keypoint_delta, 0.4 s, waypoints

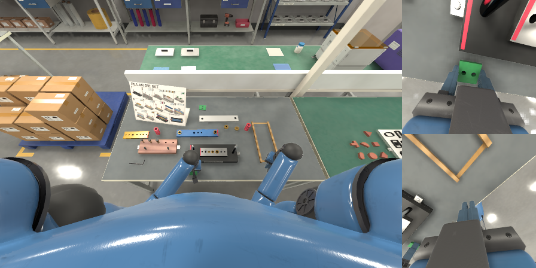R 382 750 219, 0 100 1, 82 0 -58, 5. L -47 830 220, 0 100 0, 100 0 2, 47. Base. Head 0 60. Camera 848, 0 87 50, 100 0 0

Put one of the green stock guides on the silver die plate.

R500500500496500503504500497 L515451509490500500510501502 B500500500
